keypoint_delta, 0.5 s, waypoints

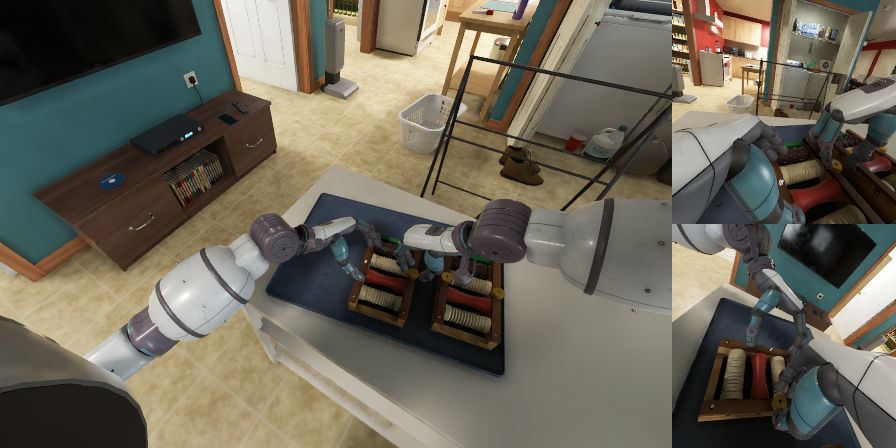R 192 601 373, 3 100 -3, -66 4 75, 26, tips 21 35 153, 34 81 154, 9 81 154. L 76 613 415, 63 74 -23, -42 8 -90, 84, tips 22 -5 153, 34 -110 155, 9 -110 154. Camera 1472, 0 76 65, 100 0 0

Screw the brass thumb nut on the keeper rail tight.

R499501501520499523485499486t500500500i500500500m500500500 L500505499502502506499500498t491499500i500499500m500501500
